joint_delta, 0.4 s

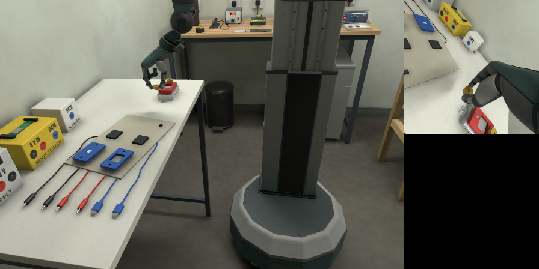R joints 77 64 107 -28 0, 196 -510 940, 0 0 -100, 22 -97 0, 10, tips 15 29 124, 15 64 126, 7 45 63. Torso joints 892. Base. Camera 1100 -109 1334, -82 -22 -53, -22 97 -7

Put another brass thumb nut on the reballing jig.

R580507519474496490t501510497i502488496m500500500 B500500500
